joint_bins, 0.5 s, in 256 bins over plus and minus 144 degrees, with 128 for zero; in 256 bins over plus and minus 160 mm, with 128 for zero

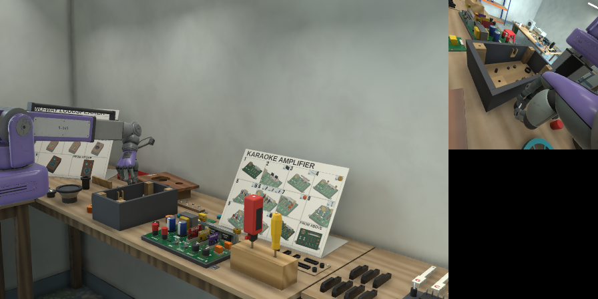R joints -16 80 151 -20 -113 164, 584 68 86, 10 -14 -99, -84 -55 0, 15, tips 15 31 121, 23 62 123, 6 61 122, -8 28 68, -17 30 58. Torso joints 690. Base. Camera -577 -1536 646, 71 67 -21, 69 -72 3

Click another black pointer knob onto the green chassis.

133 132 58 121 130 113 1 128 128 128 128 128 128 128 128 128 128 128 127 128 128 127 128 128 128 128
